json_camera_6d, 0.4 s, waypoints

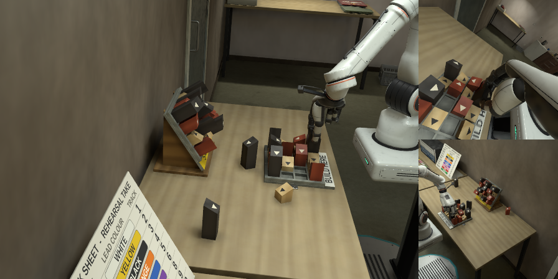R 381 -19 1676, -9 89 45, 14 -44 89, 34, tips 21 38 177, 34 92 178, 9 93 178, -14 61 79, -31 59 72. Base. Camera 814, 6 -90 -44
{"arm": {"position": [0.381, -0.019, 1.676], "rotation": [-0.987, -0.139, 0.085, 0.138, -0.437, 0.889], "gripper": 0.034, "thumb": [0.021, 0.038, 0.177], "index": [0.034, 0.092, 0.178], "middle": [0.009, 0.093, 0.178], "ring": [-0.014, 0.061, 0.079], "little": [-0.031, 0.059, 0.072]}, "base": [0.000, 0.000, 0.000]}

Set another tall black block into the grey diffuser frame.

{"arm": {"position": [0.381, -0.014, 1.679], "rotation": [-0.987, -0.139, 0.084, 0.137, -0.437, 0.889], "gripper": 0.019, "thumb": [0.025, 0.075, 0.164], "index": [0.031, 0.072, 0.172], "middle": [0.008, 0.076, 0.171], "ring": [-0.014, 0.061, 0.079], "little": [-0.030, 0.059, 0.073]}, "base": [0.000, 0.000, 0.000]}
